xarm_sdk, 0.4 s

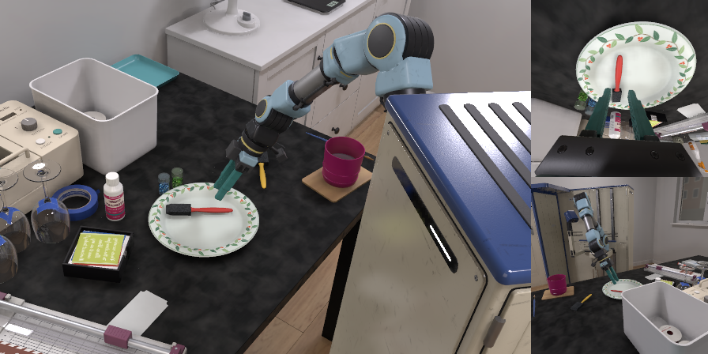R 449 -582 76, 48 -1 -88, 6 100 2, 32. Camera 640 564 1032, -20 -76 -62, -98 19 8
arm.set_servo_cartesian([449.1, -581.6, 75.5, 178.8, 28.5, 175.7])
arm.set_gripper_position(335)

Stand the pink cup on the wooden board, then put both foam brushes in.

arm.set_servo_cartesian([451.4, -585.9, 38.6, 178.8, 28.5, 175.8])
